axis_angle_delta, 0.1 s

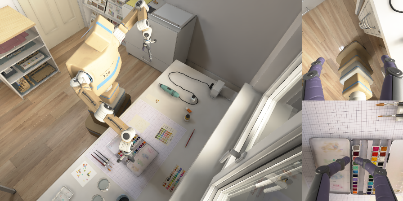R 499 -519 60, 2 -1 -100, -94 35 -2, 9, tips 0 -14 145, 0 12 146. L 264 344 176, 0 0 -100, 77 -64 0, 126, tips 0 75 146, 0 -74 147. Base. Camera 764 -849 1406, -19 51 -84, 92 38 2

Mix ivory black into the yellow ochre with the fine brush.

right position: 0.0 -0.1 0.0; rotation: -0.62 -0.03 -0.79 0.2; thumb: 0.0 0.1 0.0; index: 0.0 -0.1 0.0
left position: 0.0 0.0 0.0
base: -0.3 -0.1 -0.4
